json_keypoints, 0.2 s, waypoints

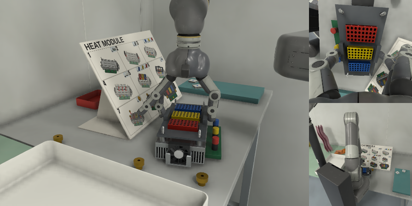R 358 191 88, 0 0 -100, 83 56 0, 110, tips 0 -70 177, 30 116 164, 0 63 179, -30 116 165. Base. Camera -67 699 361, 69 -64 -35, -68 -73 0
{"arm": {"points": [357.8, 191.0, 207.5, 304.3, 154.0, 87.6, 411.6, 227.1, 87.5], "thumb": [0.0, -69.8, 176.8], "index": [30.3, 116.0, 164.4], "middle": [0.0, 63.2, 178.6], "ring": [-30.3, 115.9, 164.6]}, "base": [0.0, 0.0, 0.000]}

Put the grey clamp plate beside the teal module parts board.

{"arm": {"points": [357.7, 191.0, 223.4, 310.3, 158.1, 103.4, 405.8, 223.3, 103.5], "thumb": [0.0, -47.4, 176.4], "index": [30.3, 109.0, 169.4], "middle": [0.0, 30.5, 175.5], "ring": [-30.3, 108.9, 169.6]}, "base": [0.0, 0.1, 0.001]}
